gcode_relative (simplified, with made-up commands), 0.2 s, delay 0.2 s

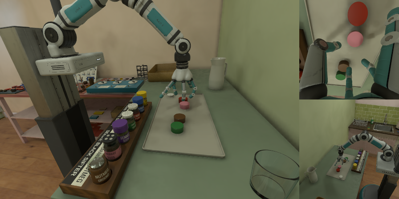R 677 19 97, 0 -1 -100, 67 -74 0, 75, tips 0 -46 146, 113 -37 129, 27 37 146, -27 37 146, -113 -37 129. Base. Camera 646 -690 390, -19 90 -40, 98 17 -9

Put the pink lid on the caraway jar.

G91 G1 X3.1 Y6.5 Z-13.1 A0.0 B0.0 C0.0 S76.0
